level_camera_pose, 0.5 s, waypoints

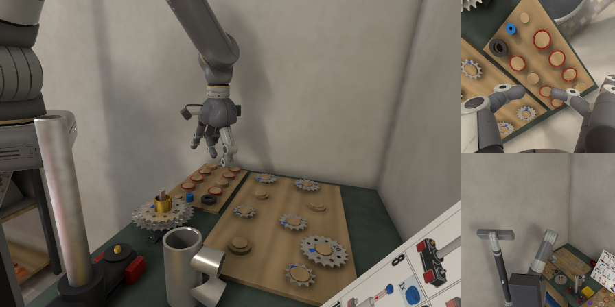R -26 236 656, 2 100 2, -45 -1 89, 45, tips 0 -35 158, 30 123 158, 0 33 160, -30 122 160. Camera 320, 1 31 95, 100 -4 0
R493559414502600502455499589045t500500500i500500500m500500500r500500500

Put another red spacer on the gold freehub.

R503564433501600502414500551044t500500499i500502499r500504496
